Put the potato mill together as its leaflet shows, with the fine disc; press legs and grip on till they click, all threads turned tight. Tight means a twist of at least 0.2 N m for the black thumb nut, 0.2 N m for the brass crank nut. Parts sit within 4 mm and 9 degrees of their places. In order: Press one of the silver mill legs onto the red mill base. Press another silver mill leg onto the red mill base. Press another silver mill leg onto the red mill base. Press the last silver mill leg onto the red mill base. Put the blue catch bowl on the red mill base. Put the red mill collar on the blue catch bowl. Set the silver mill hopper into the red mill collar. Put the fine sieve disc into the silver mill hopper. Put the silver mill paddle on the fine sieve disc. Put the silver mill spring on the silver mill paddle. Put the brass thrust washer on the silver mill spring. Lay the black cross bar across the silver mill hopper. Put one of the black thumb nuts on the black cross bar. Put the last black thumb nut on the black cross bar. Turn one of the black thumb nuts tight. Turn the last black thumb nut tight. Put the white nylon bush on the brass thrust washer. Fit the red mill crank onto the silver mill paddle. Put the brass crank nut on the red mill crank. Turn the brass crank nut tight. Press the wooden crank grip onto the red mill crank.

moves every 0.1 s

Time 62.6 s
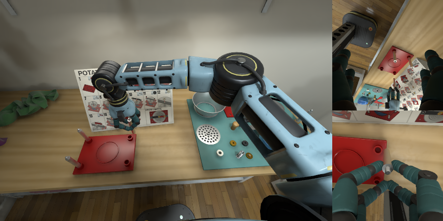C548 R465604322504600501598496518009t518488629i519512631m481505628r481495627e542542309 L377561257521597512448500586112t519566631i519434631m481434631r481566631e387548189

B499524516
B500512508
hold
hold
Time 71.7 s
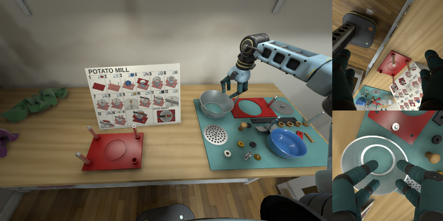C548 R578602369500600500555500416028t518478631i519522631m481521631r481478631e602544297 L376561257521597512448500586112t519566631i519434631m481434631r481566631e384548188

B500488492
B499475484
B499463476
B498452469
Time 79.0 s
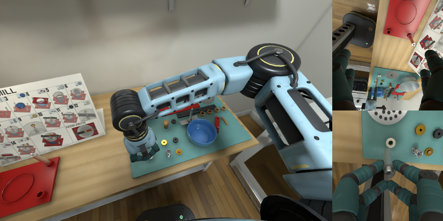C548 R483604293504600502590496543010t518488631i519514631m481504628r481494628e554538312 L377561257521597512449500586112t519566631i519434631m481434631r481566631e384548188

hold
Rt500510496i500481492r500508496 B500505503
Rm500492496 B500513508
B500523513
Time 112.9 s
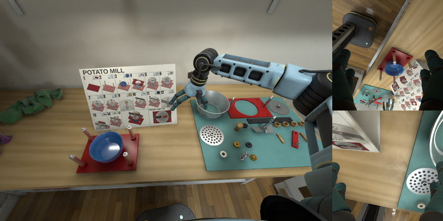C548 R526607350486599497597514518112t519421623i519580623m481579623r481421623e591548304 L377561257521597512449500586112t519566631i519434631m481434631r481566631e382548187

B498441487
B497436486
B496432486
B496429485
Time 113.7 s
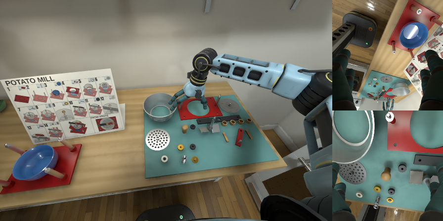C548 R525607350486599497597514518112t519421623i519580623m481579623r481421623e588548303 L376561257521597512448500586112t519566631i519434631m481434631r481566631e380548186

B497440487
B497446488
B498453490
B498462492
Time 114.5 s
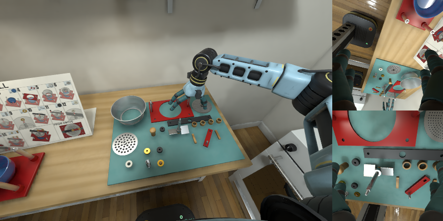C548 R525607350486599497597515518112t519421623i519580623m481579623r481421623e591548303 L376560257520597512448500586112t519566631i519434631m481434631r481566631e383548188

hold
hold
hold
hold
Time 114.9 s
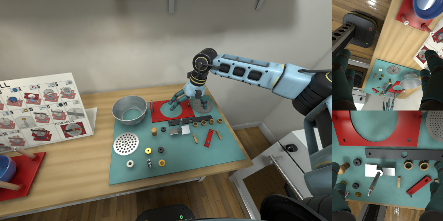C548 R525607350486599497597514518112t519421623i519580623m481579623r481421623e593548304 L377561257521597512449500586112t519566631i519434631m481434631r481566631e384548188

hold
hold
hold
R506498512t500508505i500490506m500491506r500508505
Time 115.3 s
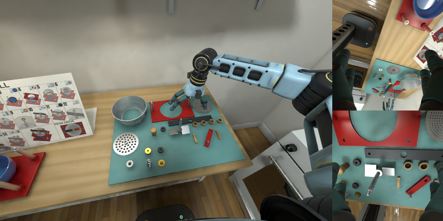C548 R525607350486599497597514518112t519421623i519579623m481579623r481421623e593548304 L377561257521597512448500586112t519566631i519434631m481434631r481566631e384548188

R512497527500500501500t500512507i500486508m500487508r500512507
R520496545500500502500t500511507i500486507m500487507r500511507
R523498554500499503500t500510504i500488504m500487504r500511505
R521502548t500510502i500489502m500488502r500510503
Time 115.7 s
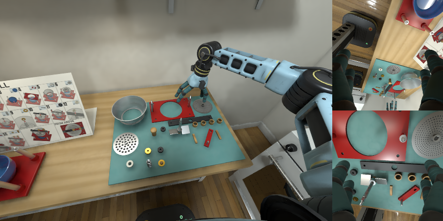C548 R531606365484599496597517518112t519435631i519564631m481564631r481434630e588549306 L376561257521597512448500586112t519566631i519434631m481434631r481566631e384548188

R516506534t500512501i500486501m500487501r500510501
R509505518t500512500i500488500m500488500r500512500
Rt500512500i500489500m500489500r500511500
Rt500511500i500489500m500489500r500511500
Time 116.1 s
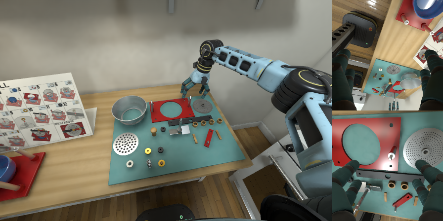C548 R534608372483599496597517519084t519450631i519550631m481550631r481447631e583550308 L377561257521597512448500586112t519566631i519434631m481434631r481566631e384548187

R501500500t500512500i500489500m500489500r500511500
Rt500511500i500489500m500489500r500511500
Rt500511500i500489500m500489500r500511500
Rt500512500i500489500m500489500r500511500
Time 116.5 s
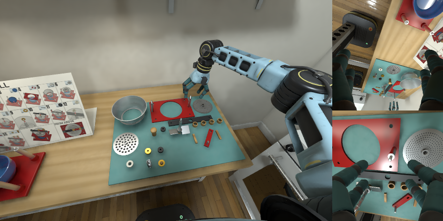C548 R534608372483599497597517519058t519464631i519538631m481538632r481459631e583550308 L377561257521597512448500586112t519566631i519434631m481434631r481566631e384548188

Rt500510500i500489500m500489500r500511500
Rt500505500i500495500m500495500r500511500
Rt500503500i500495500m500495500r500505500
Ri500499500m500499500
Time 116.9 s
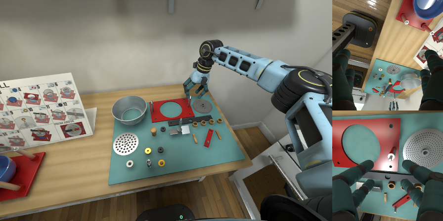C548 R534608372483599497597517519043t519471631i519530632m481530632r481469631e583550308 L377561257521597512448500586112t519566631i519434631m481434631r481566631e384548188

Rt500506499i500491498m500491498r500507499
Rt500501500i500498500m500498500r500503500
R501505499t500499500m500499500
R500516499i500502500
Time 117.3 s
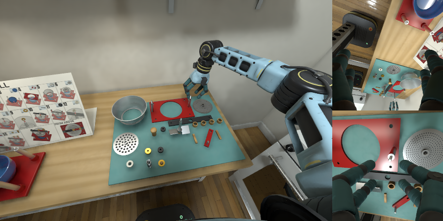C548 R534609372483599497597517519038t519473631i519527631m481527631r481472631e583550308 L377561257521597512448500586112t519566631i519434631m481434631r481566631e384548188

R500527499500501501500
R500535500m500501500
R501539500
R501540499
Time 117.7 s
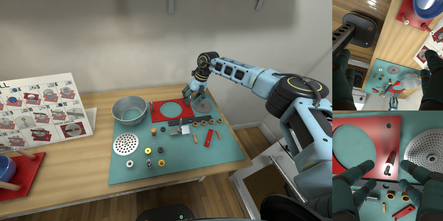C548 R533621373483598496597518518040t519472631i519528631m481528631r481472631e581555309 L377561257521597512448500586112t519566631i519434631m481434631r481566631e384548188

R501537499
R501531498
R501522499
hold
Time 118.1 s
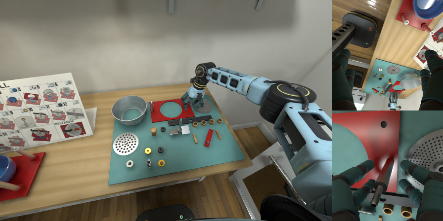C548 R533631372482598497597518518040t519472631i519528631m481528631r481472631e580560309 L377561257521597512448500586112t519566631i519434631m481434631r481566631e384548188

R501504499
hold
hold
Rt500505500i500495500m500495500r500506500
hold
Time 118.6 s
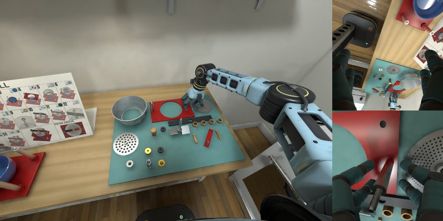C548 R533632372483598497597518518036t519474631i519526631m481526631r481474631e579561309 L377561257521597512448500586112t519566631i519434631m481434631r481566631e384548188

Rt500505500m500495500r500506500
R501499498t500505500i500496500m500494500r500506500
Rt500505500i500496500m500495500r500506500
Rt500505500i500496500m500494500r500506500
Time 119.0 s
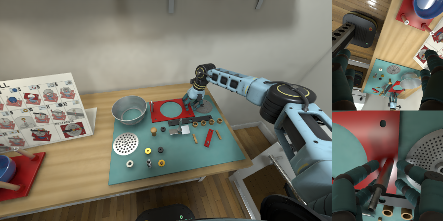C548 R534632372483598497597518518026t519480631i519522631m481520631r481481631e580561308 L377561257521597512448500586112t519566631i519434631m481434631r481566631e384548188

Rt500505500i500496500m500494500r500506500
Rt500505500i500496500m500495500r500506500
Rt500505500i500496500m500494500r500506500
Rt500505500i500496501m500494500r500506500
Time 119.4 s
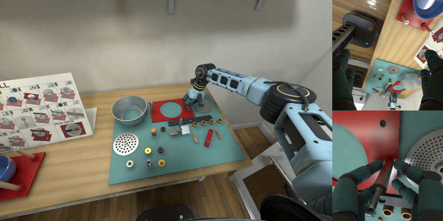C548 R534632372483598497597518518016t519486631i519517631m481514631r481487631e580561308 L377561257521597512448500586112t519566631i519434631m481434631r481566631e384548188

Rt500505500i500496501m500494500r500506500
Rt500505500i500498500m500494500r500506500
Rt500500499i500500499m500494500r500505500
Rt500502499i500497499m500498499r500502499
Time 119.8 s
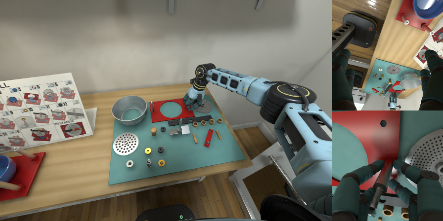C548 R533632372482598497597518518012t519488632i519516632m481508631r481493632e580561308 L377561257521597512448500586112t519566631i519434631m481434631r481566631e384548188

Rt500513494i500480492m500484491r500516491
Rt500524487i500465480m500469478r500531477
Rt500531480i500456467m500461466r500540465
hold
R502499499500500501500
R502499499499500505500
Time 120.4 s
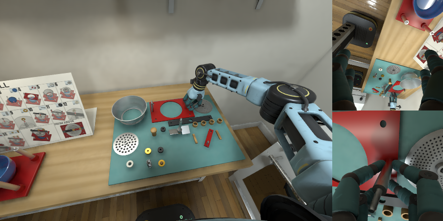C548 R534632372483598497597518518007t519490630i519513631m481505630r481496630e580561308 L377561257521597512448500586112t519566631i519434631m481434631r481566631e384548187

R502499500499500508500
R502499500499500509500
R502495500499500508500
R502485499
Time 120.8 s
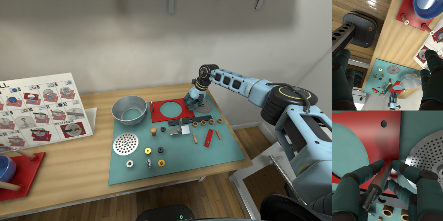C548 R534632372474597495595526518007t519490631i519513630m481505630r481496630e581562308 L376561257521597512448500586112t519566631i519434631m481434631r481566631e384548187

R501472499
R500457498
R499443496
R497431493
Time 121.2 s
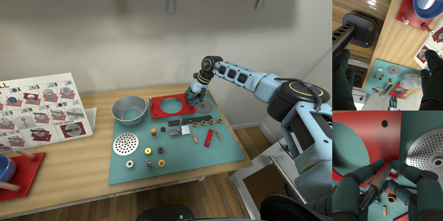C549 R534620372473596495595527517008t519490631i519513630m481505630r481496630e584557307 L377561257521597512448500586112t519566631i519434631m481434631r481566631e384548187

R493425489e510469498
R488424483499501502500e509469495
R481428474e508471495
R474436464499502502500i500459469e509477494
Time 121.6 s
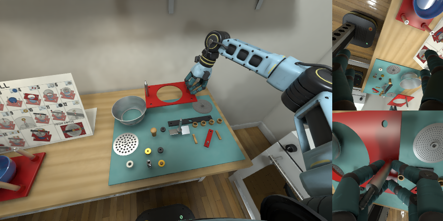C548 R530595367473596496595527516007t519490631i519513630m481505630r481496630e588547306 L377561257521597512448500586112t519566631i519434631m481434631r481566631e384548187

R466448454499502502500e508480494
R460464446499503502500
R456481441499503502500
R453496438499504502500
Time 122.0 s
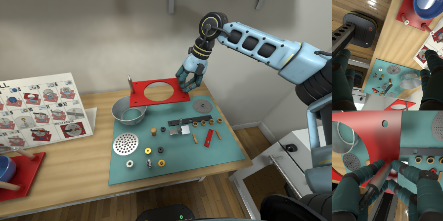C548 R517581350473596497595527513007t519490631i519513630m481505630r481496630e590541304 L377561257521597512449500586112t519566631i519434631m481434631r481566631e384548188

R452508438499504502500
R453517439499503502500
R455522440499503502500
R456526441499503502500e481503509
